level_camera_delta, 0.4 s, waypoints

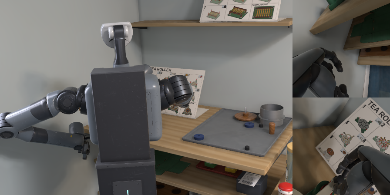R -25 612 2030, -1 100 1, 26 0 96, 22, tips 17 26 123, 25 63 125, 6 65 125, -14 43 57. L -376 807 1675, 0 100 0, 10 0 -100, 16, tips 18 -24 107, 26 -69 109, 6 -44 75, -13 -40 67. Base. Camera 1530, -2 29 96, 100 7 0

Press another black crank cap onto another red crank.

R500496500500500500514t500495500i501510500m500508500r500498509 L500500500500500500501t500500500i500501500m500500499r500500500 B500500500
